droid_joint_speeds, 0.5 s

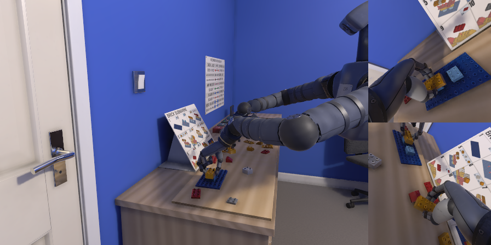R joints 62 59 -77 104 70 -46 7, 542 -223 65, -1 0 -100, 78 63 0, 25, tips 14 26 124, 22 66 126, 7 66 125, -10 43 56, -22 42 51. L joints 70 31 -87 94 39 -66 66, 603 84 56, 0 0 -100, -99 11 0, 29, tips 16 -23 125, 25 -68 125, 8 -68 125, -10 -43 56, -22 -42 51. Torso joints 667. Base. Camera 496 1068 440, 21 -96 -18, -98 -21 -1

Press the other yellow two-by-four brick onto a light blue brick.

[0.11, -0.82, 0.00, -0.02, -0.97, -0.91, 1.68, 0.89, 0.000, 0.000, 0.000, 0.000, 0.000, 0.000, 0.000, 0.000, 0.000, 0.000, 0.000, 0.000, 0.000, 0.000, 0.000, 0.10, 0.50, 0.02, 0.45, 0.15, -0.01, -0.08, 0.51, -0.002, 0.016, 0.000, -0.002, -0.018, 0.000, -0.001, -0.018, 0.000, 0.000, 0.003, 0.011, -0.001, 0.002, 0.008, -0.002, 0.000, 0.000, 0.000]
